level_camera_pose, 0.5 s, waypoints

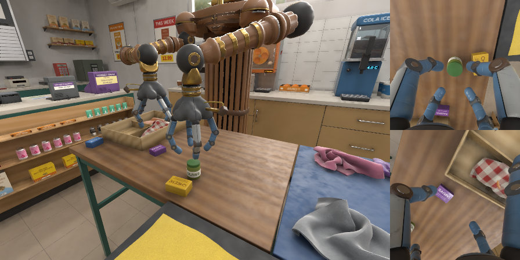R -191 246 779, 0 100 0, 73 0 69, 111, tips 0 -65 179, 142 0 161, 0 65 179, -146 0 158. L -12 272 547, 0 100 0, 19 0 -98, 75, tips 0 47 179, 47 0 179, 0 -47 179, -47 0 179. Base. Camera 391, -1 36 93, 100 2 0
R452561445500600500573500569111t500500500i500500500m500500500r500500500 L497568387500600500519500402075t500500500i500500500m500500500r500500500 B500500500

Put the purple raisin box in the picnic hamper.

R454565437500600500567500574093t500509500i504500496m500491500 L497568387500600500518500402074
